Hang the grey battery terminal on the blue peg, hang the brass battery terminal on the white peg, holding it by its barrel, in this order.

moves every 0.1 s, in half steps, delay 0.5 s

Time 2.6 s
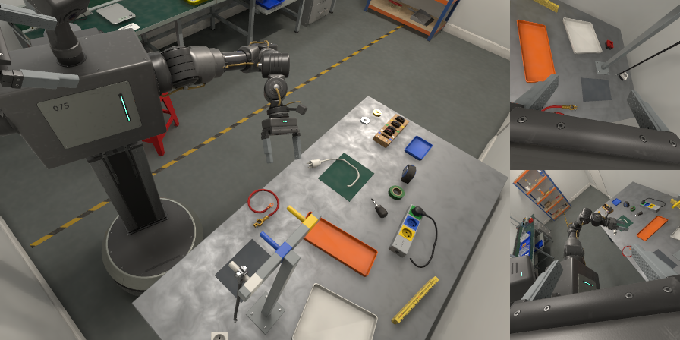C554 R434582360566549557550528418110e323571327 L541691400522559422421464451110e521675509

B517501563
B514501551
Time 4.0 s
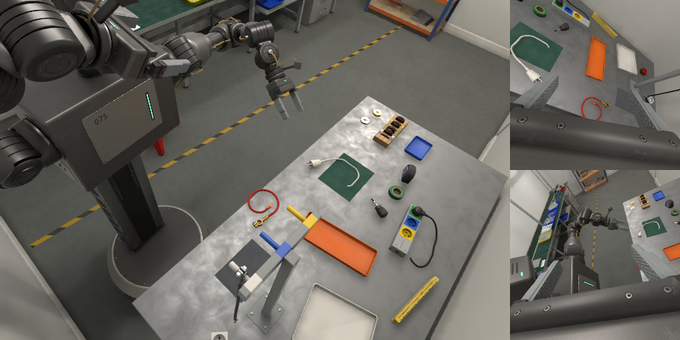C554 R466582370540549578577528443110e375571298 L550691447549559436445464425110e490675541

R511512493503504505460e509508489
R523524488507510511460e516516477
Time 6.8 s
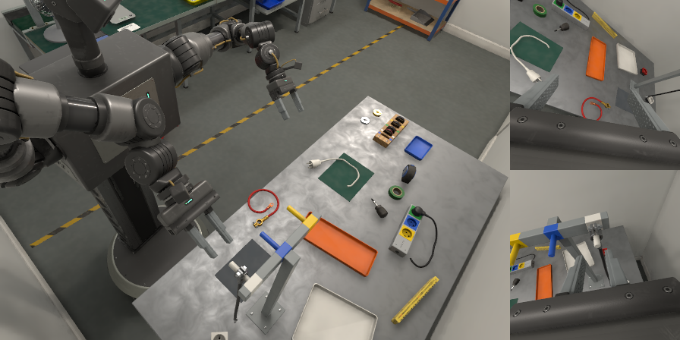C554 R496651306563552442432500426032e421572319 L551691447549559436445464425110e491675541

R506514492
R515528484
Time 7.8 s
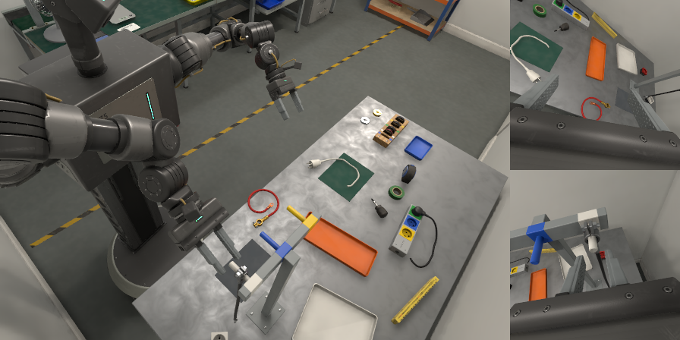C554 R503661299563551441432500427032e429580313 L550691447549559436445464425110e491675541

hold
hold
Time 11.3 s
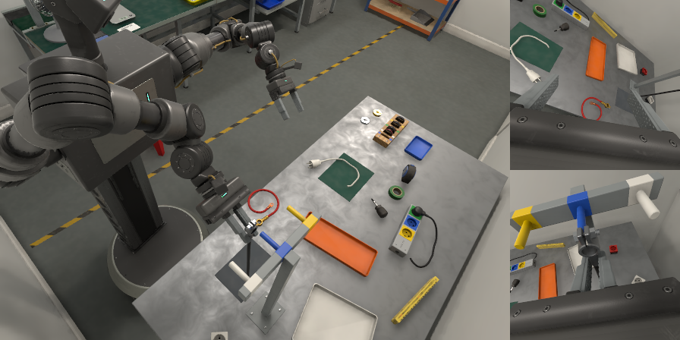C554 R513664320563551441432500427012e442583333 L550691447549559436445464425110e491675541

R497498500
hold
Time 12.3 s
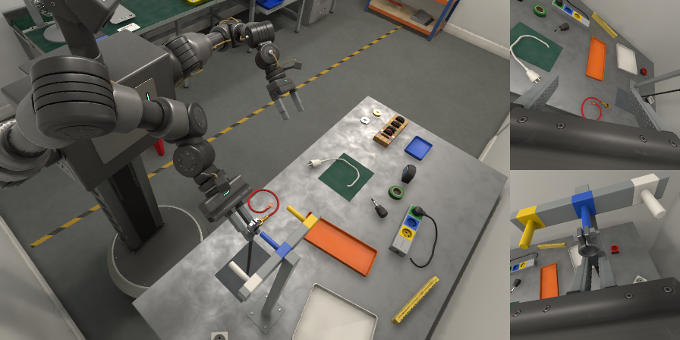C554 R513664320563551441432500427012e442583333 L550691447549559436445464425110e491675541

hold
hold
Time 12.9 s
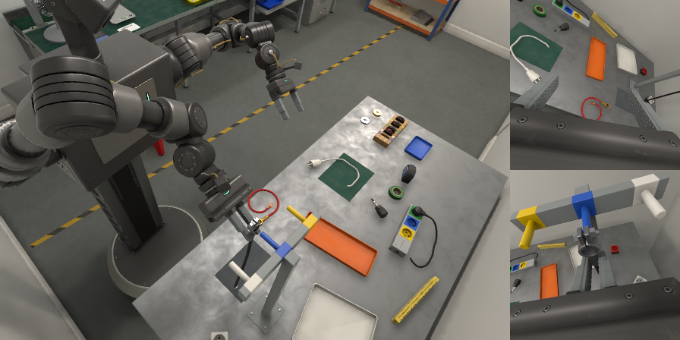C554 R513664320563551441432500427012e442583333 L550691447549559436445464425110e491675541

hold
hold
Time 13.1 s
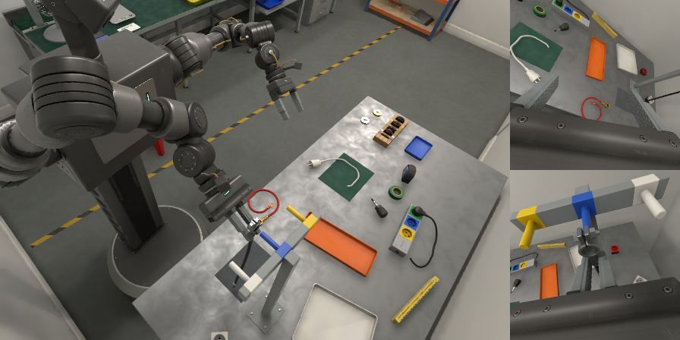C554 R513664320563551441432500427012e442583333 L550691447549559436445464425110e491675541

hold
hold
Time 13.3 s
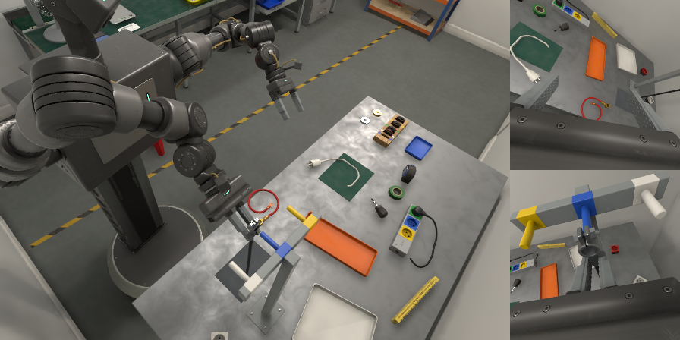C554 R513664320563551441432500427012e442583333 L550691447549559436445464425110e491675541

hold
hold
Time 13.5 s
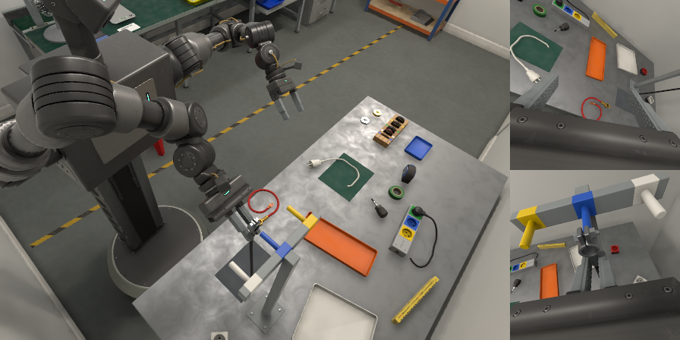C554 R513664320563551441432500427012e442583333 L550691447549559436445464425110e491675541

R505500494
R510500488
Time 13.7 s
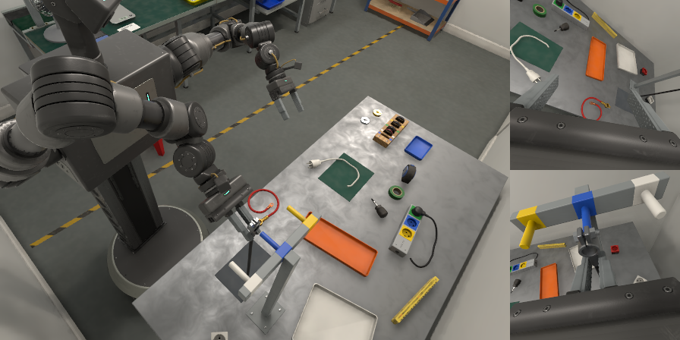C554 R513664320563551441432500427012e442583333 L550691447549559436445464425110e491675541

R513500484
R514498483
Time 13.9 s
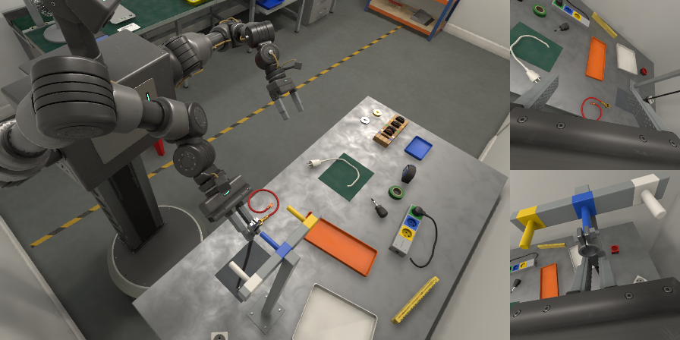C554 R513664320563551441432500427012e442583333 L550691447549559436445464425110e491675541

R515498484
R515498484
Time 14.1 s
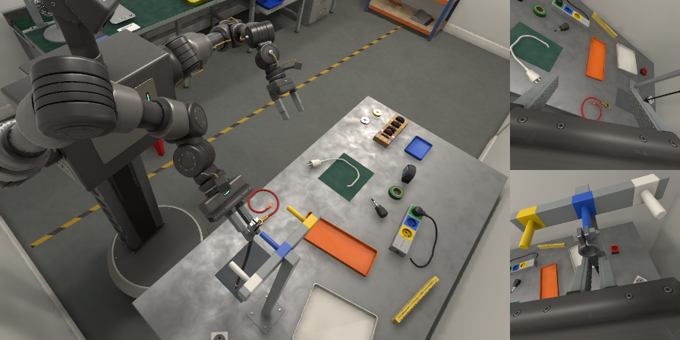C554 R513664320563551441432500427012e442583333 L550691447549559436445464425110e491675541

R514498486
R516498487
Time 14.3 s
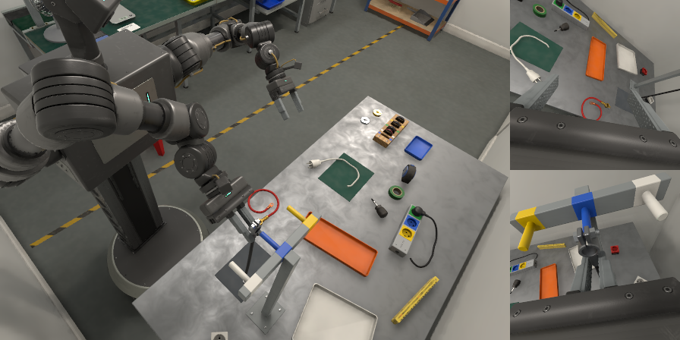C554 R514664318563551441432500427012e442584332 L550691447549559436445464425110e491675541

R516498487
R514500486
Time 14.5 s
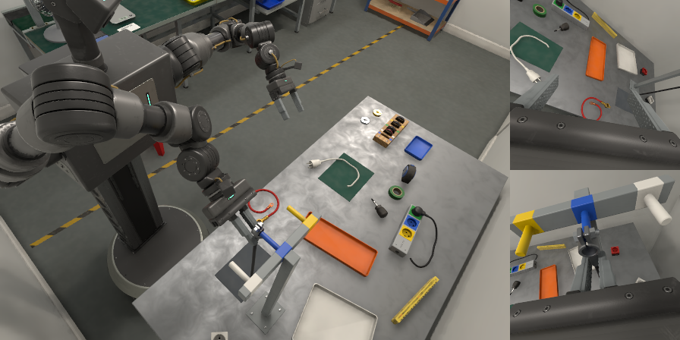C554 R516664316563551441432500427012e442584330 L550691447549559436445464425110e491675541

R510502488
R508502491
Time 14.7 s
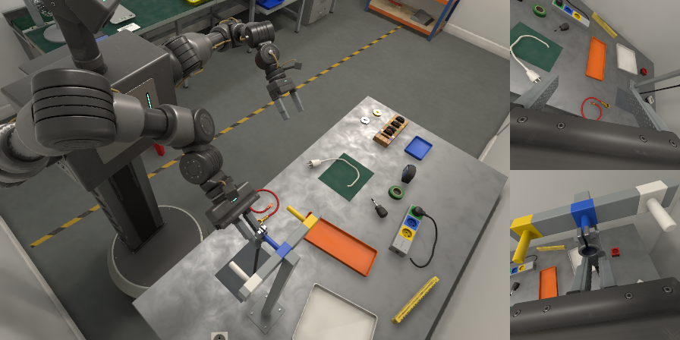C554 R518664315563551441432500427012e443585329 L550691447549559436445464425110e491675541

R504500495
hold
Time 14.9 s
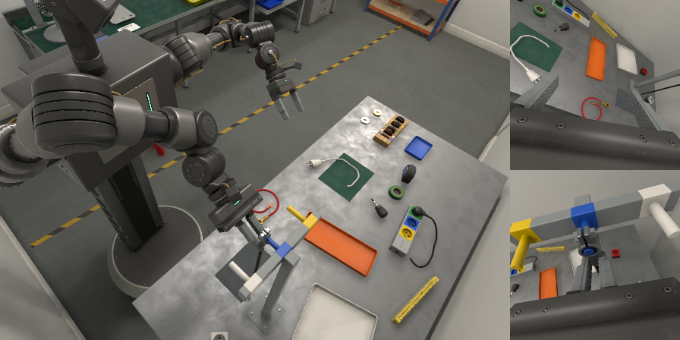C554 R520664313563551441432500427012e443586327 L550691447549559436445464425110e491675541

R499500502
hold
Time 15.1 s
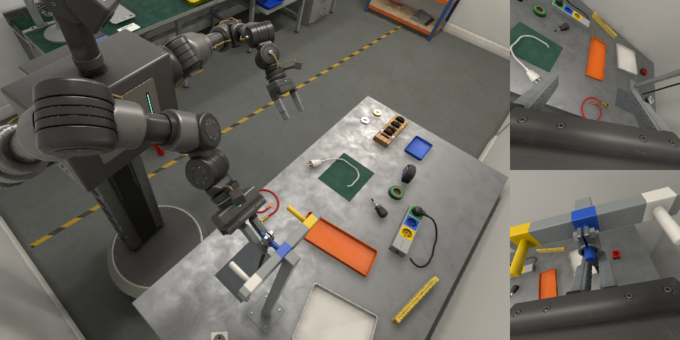C554 R521665312563551441432500427012e443587326 L550691447549559436445464425110e491675541

hold
hold
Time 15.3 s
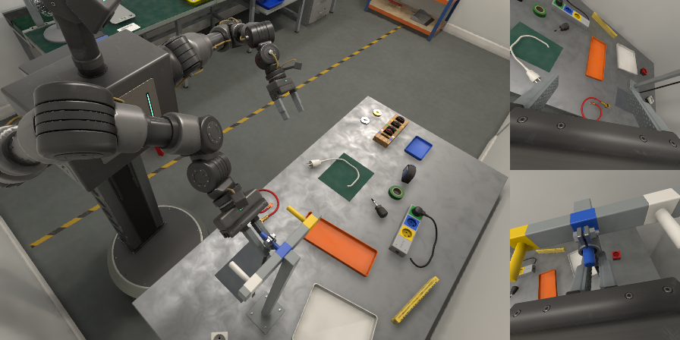C554 R522665311563551441432500427012e444587326 L550691447549559436445464425110e491675541

hold
hold
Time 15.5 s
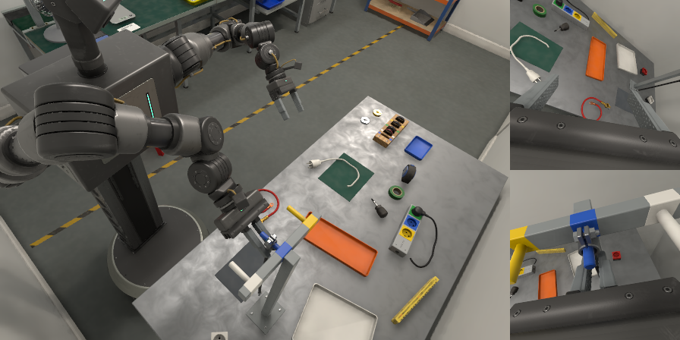C554 R522665311563551441432500427012e444587326 L550691447549559436445464425110e491675541

hold
hold
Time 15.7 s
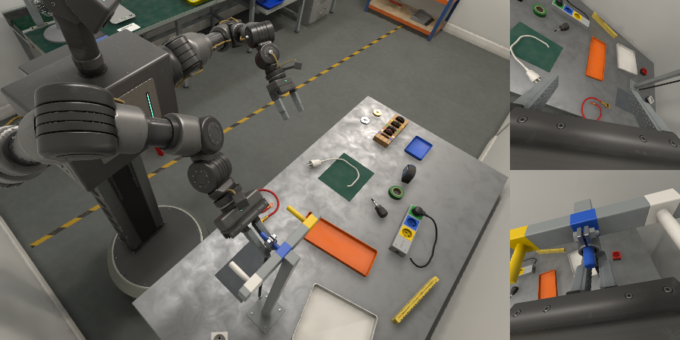C554 R522665311563551441432500427012e444587326 L550691447549559436445464425110e491675541

hold
hold
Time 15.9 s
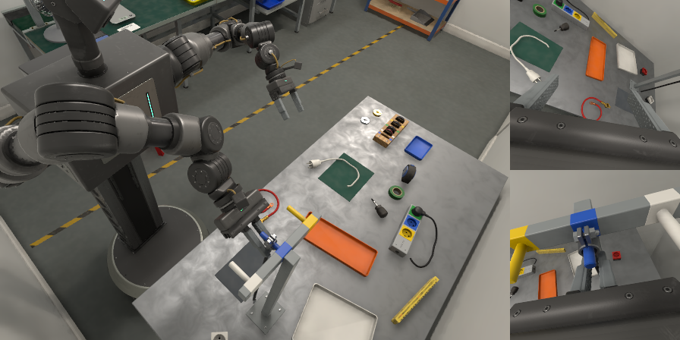C554 R522665311563551441432500427012e444587326 L550691447549559436445464425110e491675541

hold
hold
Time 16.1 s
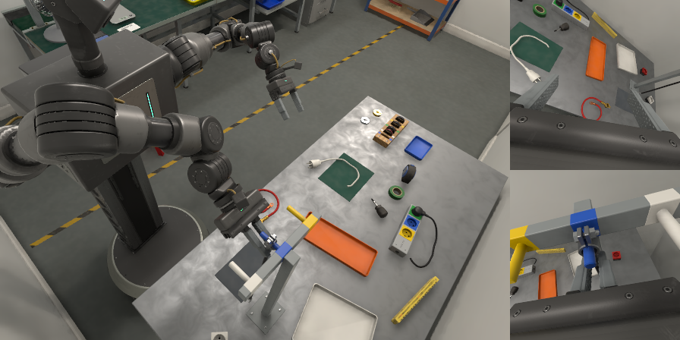C554 R522665311563551441432500427012e444587326 L550691447549559436445464425110e491675541

hold
hold
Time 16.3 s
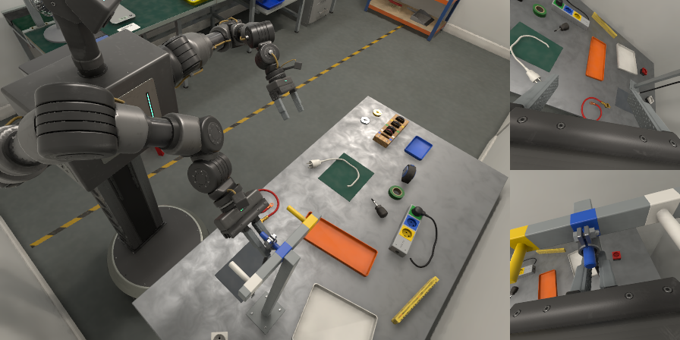C554 R522665311563551441432500427012e444587326 L550691447549559436445464425110e491675541

hold
hold
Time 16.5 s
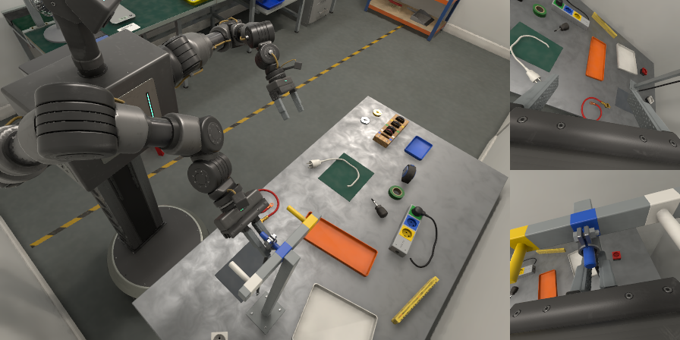C554 R522665311563551441432500427012e444587326 L550691447549559436445464425110e491675541

hold
hold
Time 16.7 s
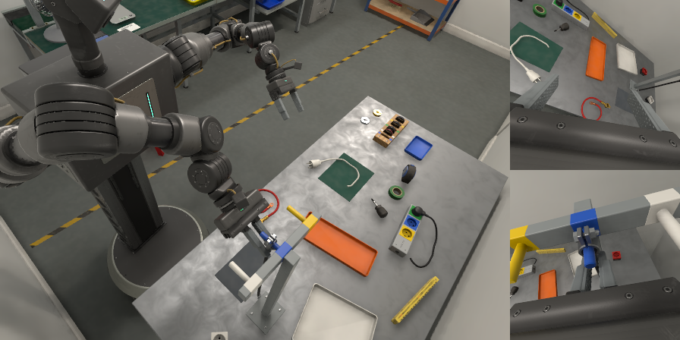C554 R522665311563551441432500427012e444587326 L550691447549559436445464425110e491675541

hold
hold
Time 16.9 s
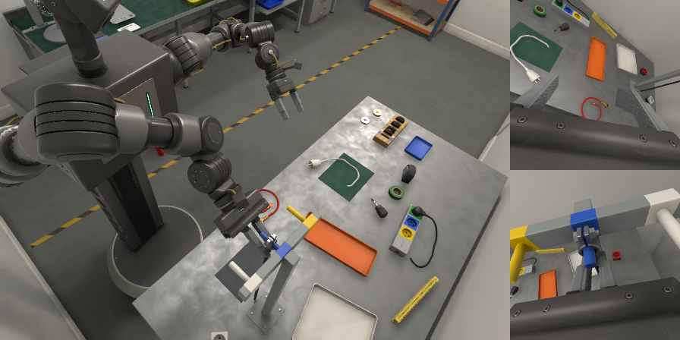C554 R522665311563551441432500427012e444587326 L550691447549559436445464425110e491675541

R498500499500500500522
hold
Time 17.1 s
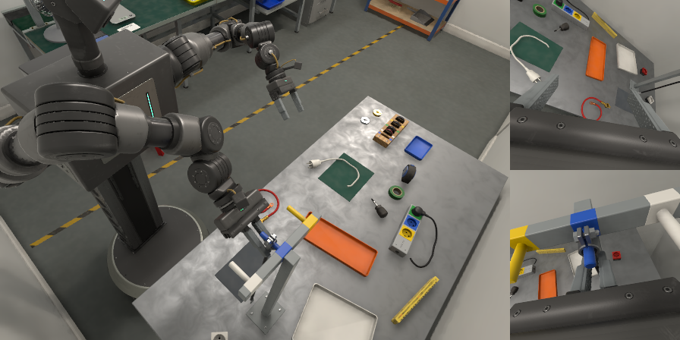C554 R522665311563551441432500427012e444587326 L550691447549559436445464425110e491675541

hold
R500500500
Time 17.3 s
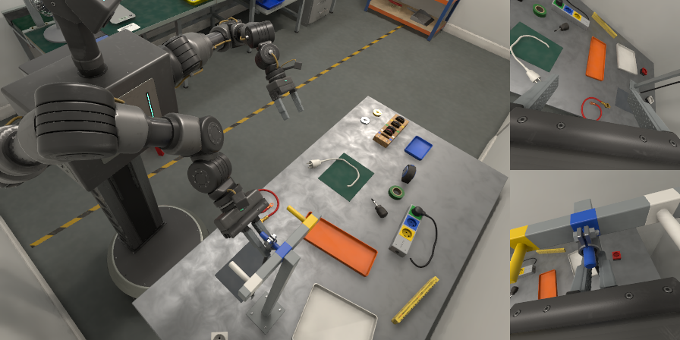C554 R522665311563551441432500427012e444587326 L550691447549559436445464425110e491675541

hold
hold
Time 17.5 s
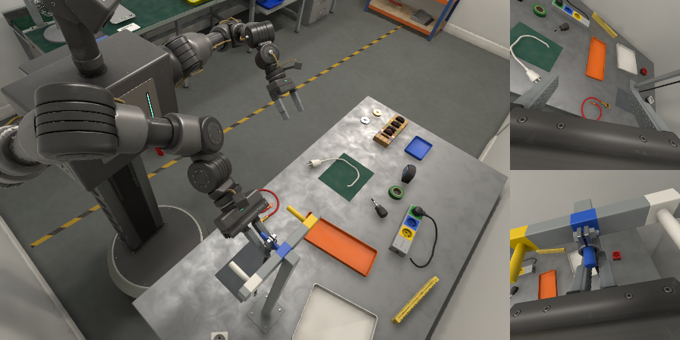C554 R522665311563551441432500427012e444587326 L550691447549559436445464425110e491675541

R495500503
R483500515
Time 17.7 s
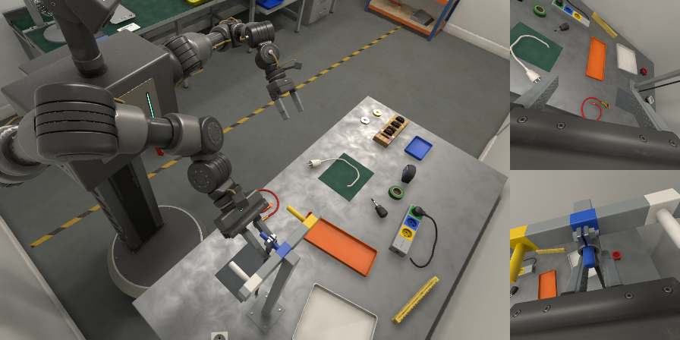C554 R522665311563551441432500427034e444587326 L550691447549559436445464425110e491675541

R466500532503500500500e494484526
R451506550506502499500e494478539
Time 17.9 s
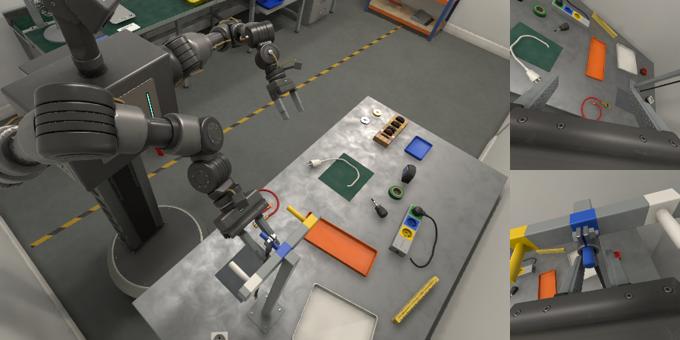C554 R522665311563551441432500427034e444587326 L550691447549559436445464425110e491675541

R452522562517506498500
R478556565537512496500
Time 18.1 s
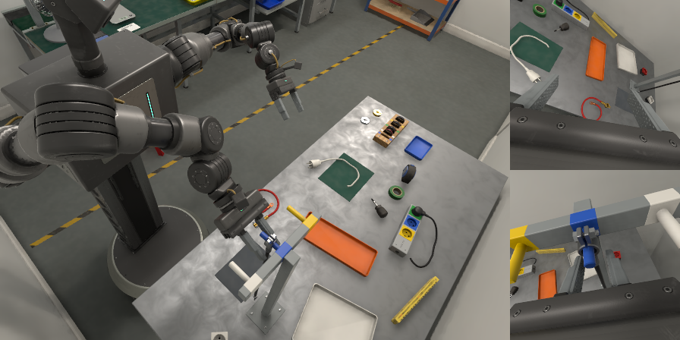C554 R522665311563551441432500427034e444587326 L550691447549559436445464425110e491675541

R506584559553518495500
R520600555562522496500
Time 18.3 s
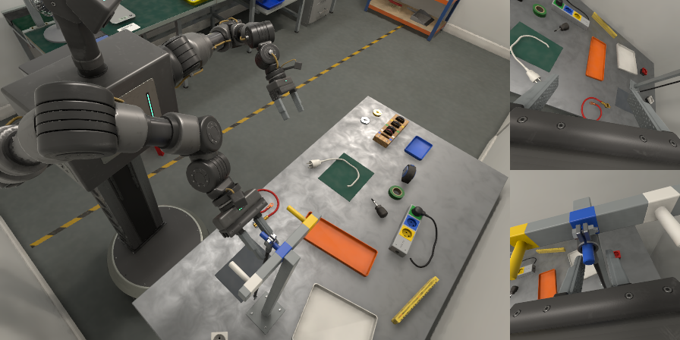C554 R520665313563551441432500427034e443586328 L550691447549559436445464425110e491675541

R523600555562526496500e536564462
R520598560559528497500e537568468
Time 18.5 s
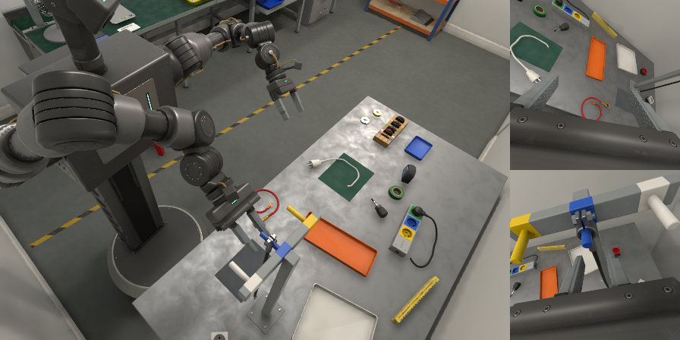C554 R514666319563552442431502427034e443584332 L550691447549559436445464425110e491675541

R515596567558530498500e535576467
R515594567560530500500e532582464
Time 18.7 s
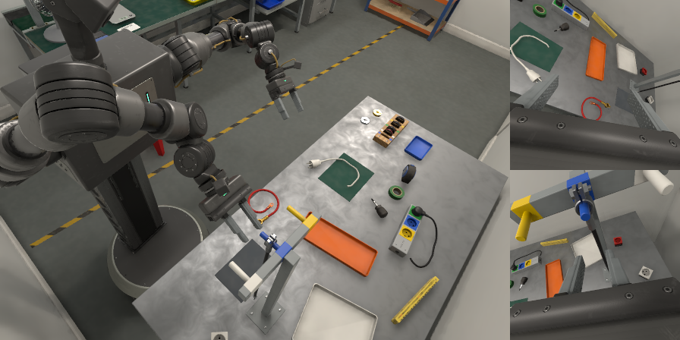C554 R513673326561559448428515432034e446588330 L550691448549558435445464425110e491675541

R518594566558532501500
R519592562556534501500
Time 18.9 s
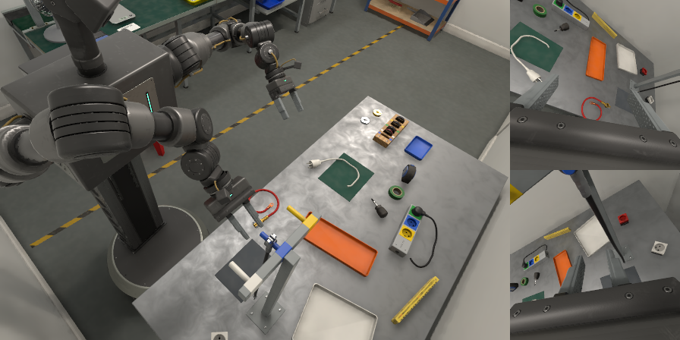C554 R515683331558570457423530444034e450595325 L551691447549559436445464425110e491675541

R515590564557534503500
R515588567557534503500
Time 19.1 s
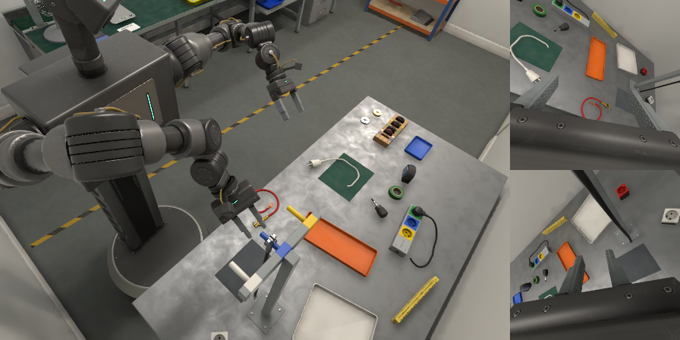C554 R517694338554577467418541460034e454603322 L550691447549559436445464425110e491675541

R514586565555536506500
R514584565553536507500e508604484
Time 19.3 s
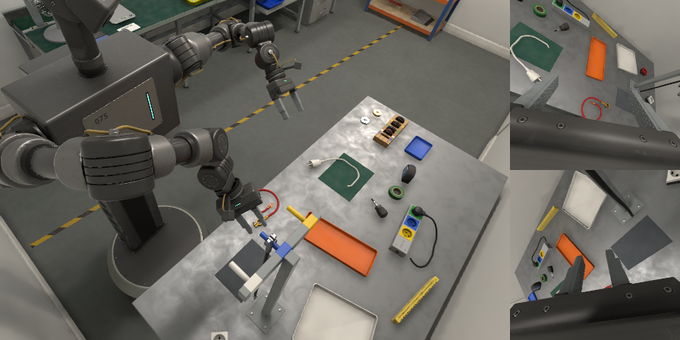C554 R519704345551583478414547479034e457612319 L550691447549558436445464425110e490675541

R513584567553538507500e504608488
R513584567552538509500e499612494
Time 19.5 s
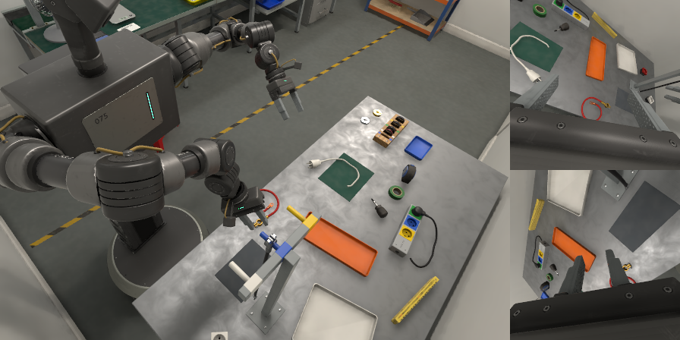C554 R521713352548587488413549500034e460622316 L550691447549559436445464425110e491675541

R512582564551538510500e494610498
R510576560549538509500e489606501
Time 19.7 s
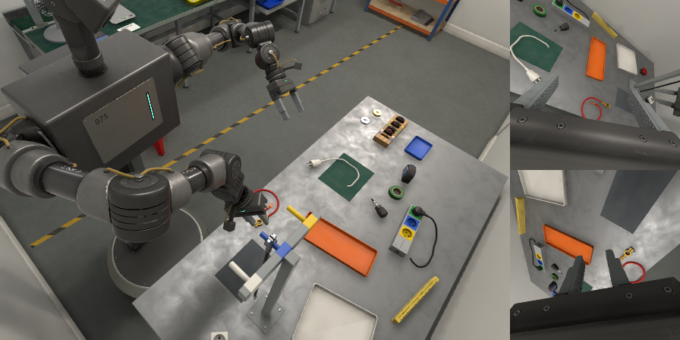C554 R523723359546589500413545521034e461634314 L550691447549559436445464425110e491675541

R508564553542534508500
R507548539529524506500
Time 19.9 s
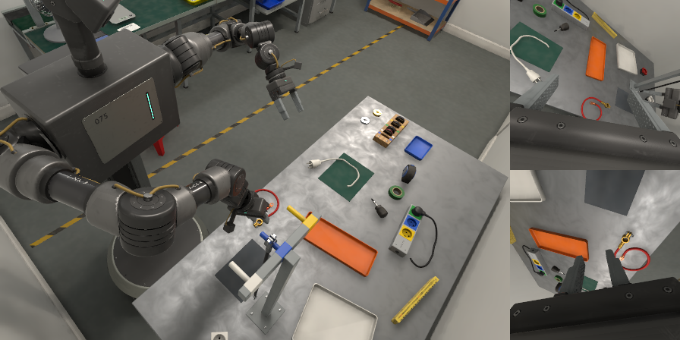C554 R524732366544589511416536541034e462645313 L550691447549559436445464425110e491675541

R504528524517514504500
R501512511
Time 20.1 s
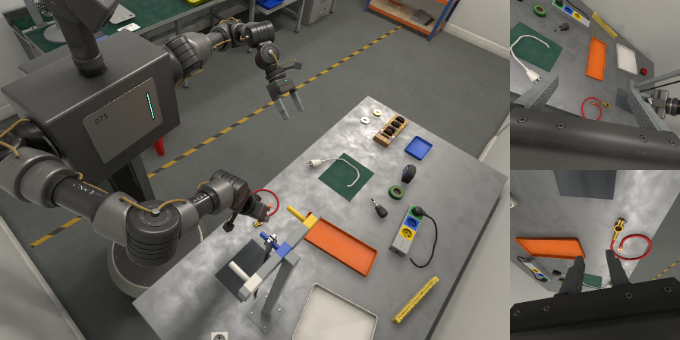C554 R526741373543588522422524558034e461656313 L550691447549559436445464425110e491675541

R500502503503502500500
hold
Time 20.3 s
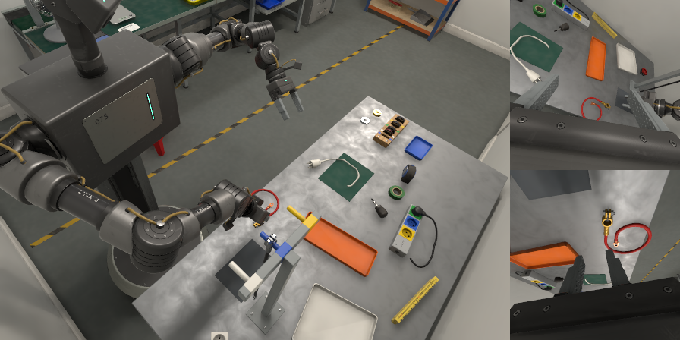C554 R527748379544585531431510571034e460667314 L550691447549559436445464425110e491675541

hold
R505514504
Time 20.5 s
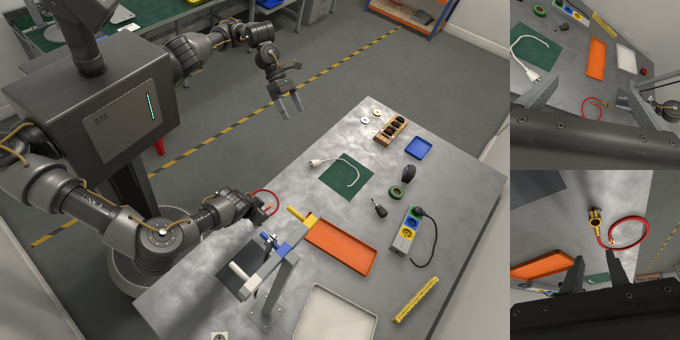C554 R528753383544583535436502577034e459672315 L550691447549559436445464425110e491675541

R512532510
R519552518
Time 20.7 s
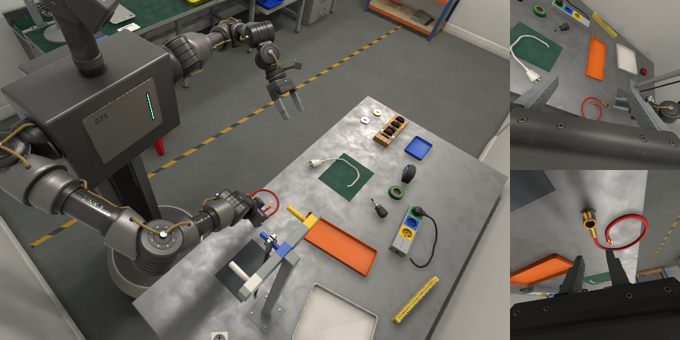C554 R528754384544582536437500578034e459672315 L550691447549559436445464425110e491675541

R522562518
R516558515
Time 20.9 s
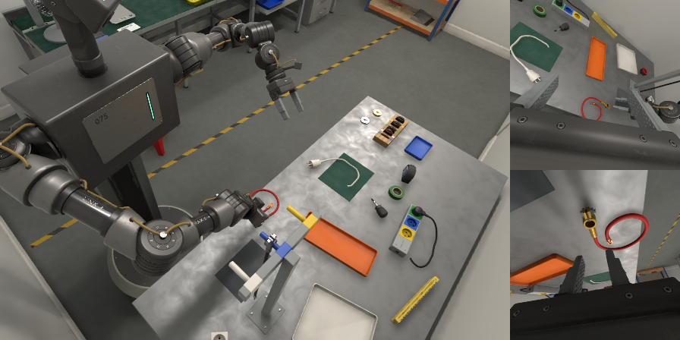C554 R528754383545582536438500578034e459672315 L550691447549559436445464425110e491675541

R511546509
R506534505
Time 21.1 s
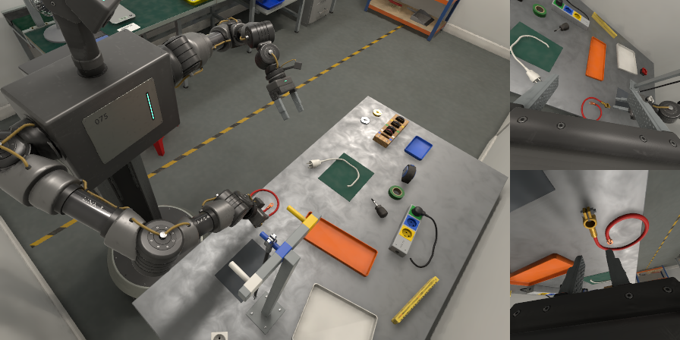C554 R528756384545582536438500578034e459675317 L550691447549559436445464425110e491675541

R503526503e500512518
R502516501
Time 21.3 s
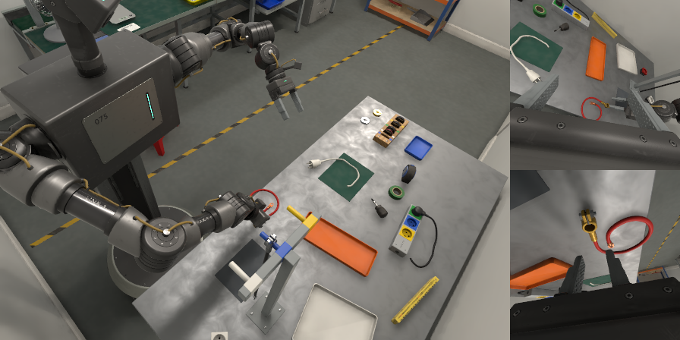C554 R531762386544582536437500578034e460679322 L550691447549559436445464425110e491675541

hold
hold
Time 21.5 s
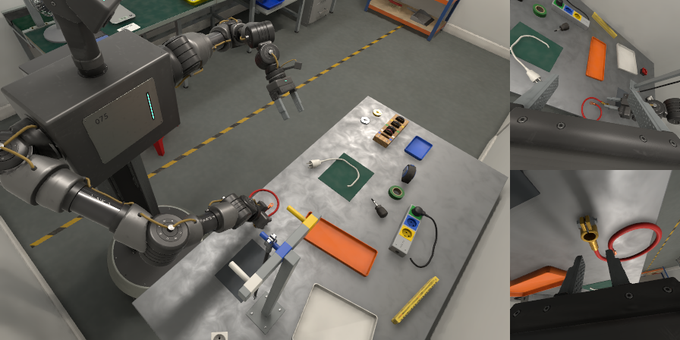C554 R532767387544582536437500578034e460683325 L551691447549559436445464425110e491675541

hold
R498498499500500500466
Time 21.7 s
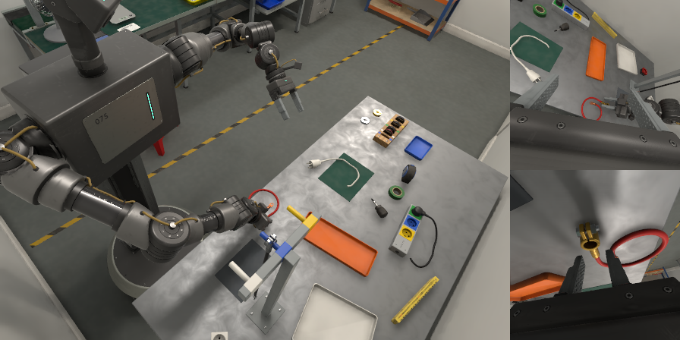C554 R533771388545582536437500578034e460685328 L550691447549559436445464425110e491675541

hold
hold
